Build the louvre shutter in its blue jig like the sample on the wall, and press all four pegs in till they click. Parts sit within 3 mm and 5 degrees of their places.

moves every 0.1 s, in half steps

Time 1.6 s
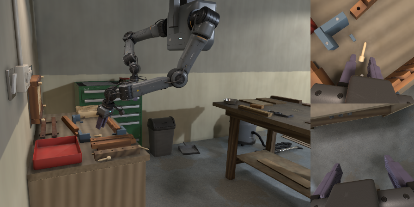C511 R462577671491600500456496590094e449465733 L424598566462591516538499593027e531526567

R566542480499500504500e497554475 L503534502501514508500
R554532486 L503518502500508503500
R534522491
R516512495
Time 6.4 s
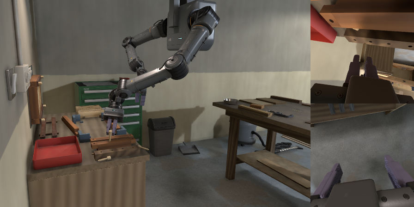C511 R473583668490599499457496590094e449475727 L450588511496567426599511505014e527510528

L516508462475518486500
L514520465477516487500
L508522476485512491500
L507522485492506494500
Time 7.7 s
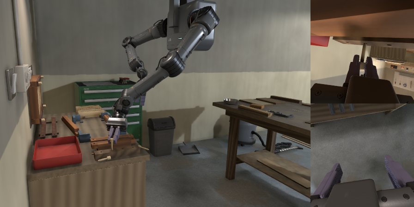C511 R473583668490599499457496590094e449475727 L453595503491552415599501490014e522507530

L500520500
L500524500
L500522500
L500516500
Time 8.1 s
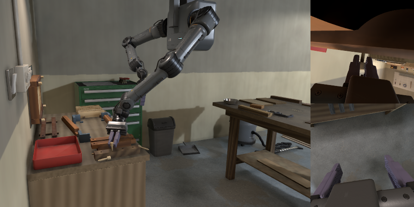C511 R473583668490599499457496590094e449475727 L453600503491552415599501490014e520508534

L500508500
hold
hold
hold
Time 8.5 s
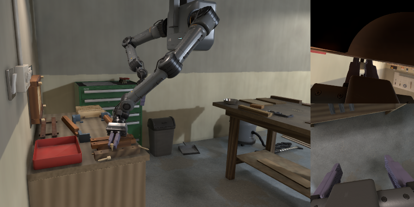C511 R473583668490599499457496590094e449475727 L453601503491552415599501490014e519509535

R481500511500492500500 L500500500500500500510
R460500522500484500500 L500496503
R439500537501478498500 L502484517
R423500544502472497460 L504470528500498503500
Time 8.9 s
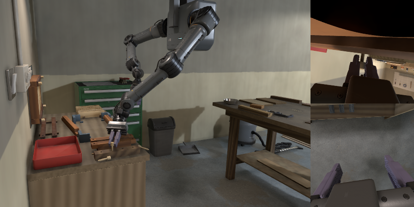C511 R463583674491600499445496583094e451470733 L454599505491552415599501490019e520509533

R413500551502470497460 L509460534500494513500
R411500553501468498460e518466532 L514456534497492523500
R414502550501468498500e513472523 L521464519497488530500
R412502549502468497500e507480513 L523472510496486535500
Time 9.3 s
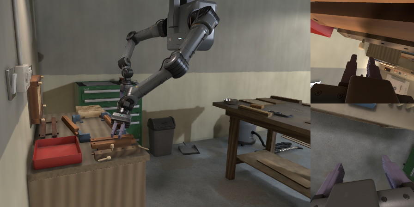C511 R445584684493600498428496569084e455463741 L456591511488550414599517496024e526508526

R411500550502468497460e502484507 L521474506496486535500
R413500551501468498472e499486502 L520476507497486533500
R413502551501468498500 L524478511500486533500
R413502551502468497500 L530480513503484532500
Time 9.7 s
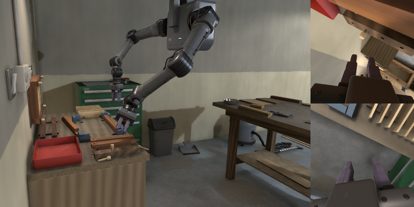C511 R426584695496600498413497550042e455460741 L461585513485545412591542506024e530506521

R412500549502466497500e488508486 L535486514508482529500
R412500549503468500500 L539494518515480527500
R414502553504468498500 L543496520519480525500
R415500551502468497500 L543498520520480523500
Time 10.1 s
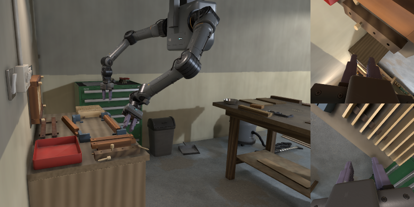C511 R403584708499600499403499523042e451462736 L471583518488553416576560526024e538507517

R423500544501472498500 L540498520521480521500
R435502538503476500500 L543498523521480521500
R454502527503482500500 L544500521521480521500
R469500517500490500500 L543500520521480521500
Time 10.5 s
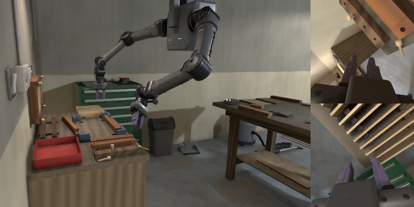C511 R391584715500600500400500507042e446464728 L480583522490565424559565548024e549509514

R486500509500496500500 L541498522521480521500
R496500505502498501500 L542498524520480523500
R500500500 L540498523520480523500
L541498522521480521500
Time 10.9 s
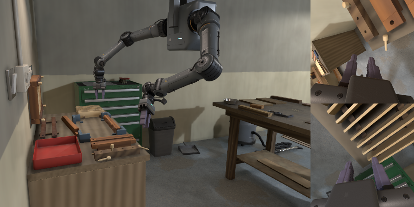C511 R390584716500600500400500505042e445465727 L490582528489575434539564566024e560509512

L541498522521480521500
L540498523521482521500
L540498523520482523500
L540496523520480523500
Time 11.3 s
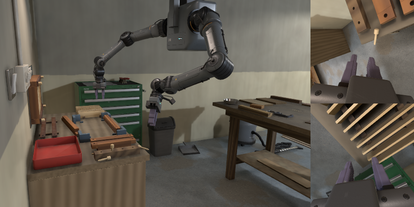C511 R390584716500600500400500505042e445465727 L499582533484582445517557581024e572507509

L539496522521480521500
L540498523521480521500
L540496523521480521500
L539496522521480521500
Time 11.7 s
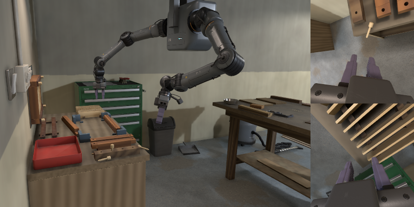C511 R390584716500600500400500505042e445465727 L508581538478587457495543590024e582503507

L540496523521480521500
L537498524523480520500
L530500520520484510500
L524504518516488502500
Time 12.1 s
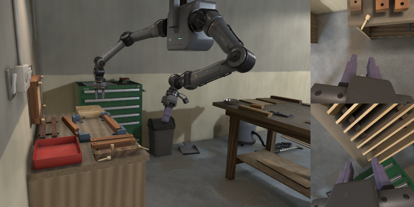C511 R390584716500600500400500505042e445465727 L515580543473591467478527594024e594500508

L519504515514490498500
L516502512514490498500
L518504509515490494500
L520506507516490492500e578548658
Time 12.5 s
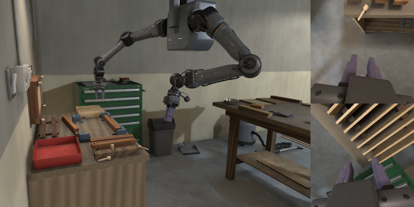C511 R390584716500600500400500505042e445465727 L519581546479595477471517594024e614508530

L522508507514490491500e551544670
L519506502513490490510e516542679
L520508507516490489500e487538681
L520506510516490489500
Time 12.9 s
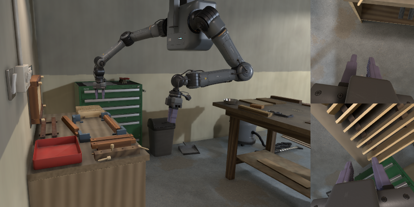C511 R390584716500600500400500505042e445465726 L524583548487598487465508593024e619517571

L515504507513492490500
L511504506509494495500
L505502504504498498500
hold
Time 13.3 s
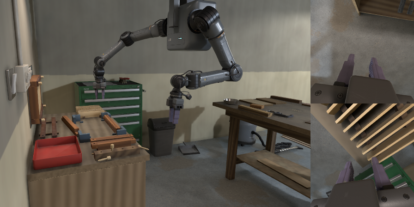C511 R390584716500600500400500505042e445465726 L526584549492599493462504593034e612519590

hold
hold
hold
hold
B500500501
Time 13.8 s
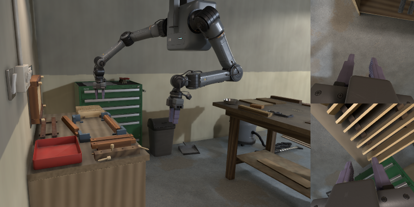C511 R390584716500600500400500505042e445465726 L526584549492599493462504593034e612519589

B500499507
B500499518
B500498531
B500496544
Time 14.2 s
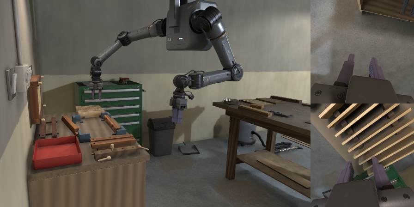C511 R384584705500600500400500498042e440465721 L532584548492599492456504590034e614519593

B501495554
B501495562
B501495568
B500495572
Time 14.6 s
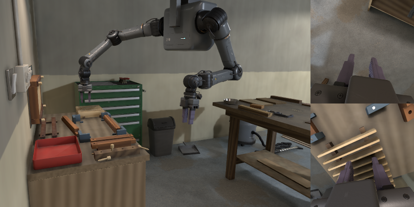C511 R371584672500600500402500478042e424465700 L547584548494599491439504579034e619519608

B500494573
L500500500 B501494572
B501494568
B500495562
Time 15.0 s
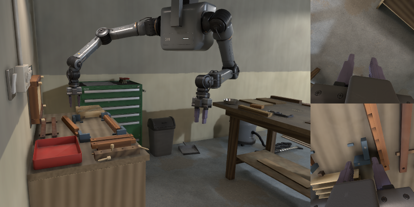C511 R365584634500600500409500458042e411465673 L564584551496599489423504564034e621519625

B500496554
B500497545
B500497534
B500498521
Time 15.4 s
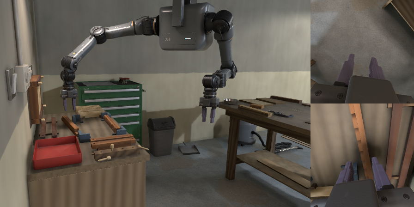C511 R366584612500600500416500446042e405465653 L574584555497599489416504554034e620519637

hold
hold
hold
hold
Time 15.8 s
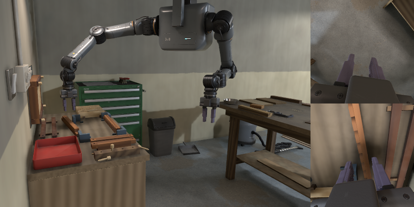C511 R366584611500600500416500446042e405465652 L574584555498599489415504553034e620519638

hold
R501516498
R500532497
R501546496
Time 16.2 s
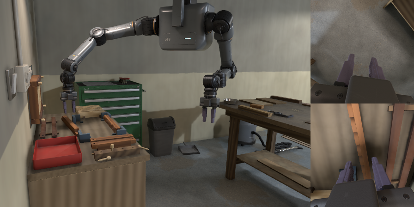C511 R366588611500600500416500446042e406467650 L574584555498599489415504553034e620520638

R500550497
R501540498
R501524498
R498512499
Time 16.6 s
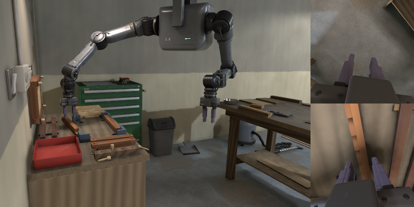C511 R366596610500600500416500446042e408474645 L574584555498599489415504553034e620519638

hold
hold
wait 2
R500512500
R499528502
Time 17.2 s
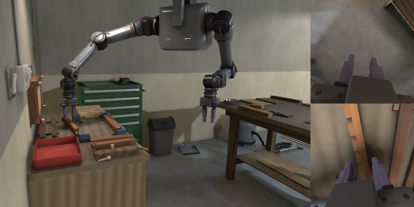C511 R366598610500600500416500446042e409476644 L574584555497599489415504553034e620519638

R502536501
R502536501
R500530500
R500520500
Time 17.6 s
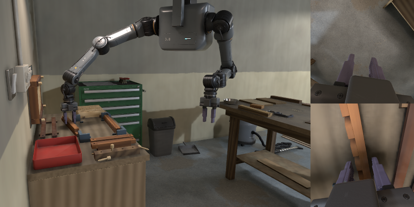C511 R366605610500600500416500446042e413483640 L574584555498599489415504553034e620519638

R498510499
hold
R500500500
R500498500500500500460
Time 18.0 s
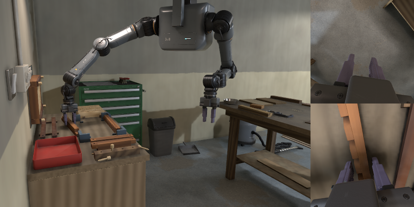C511 R366607610500600500416500446042e414484639 L574584555498599489415504553034e620519638

R500498500500500500460
R500500500500500500460
hold
hold
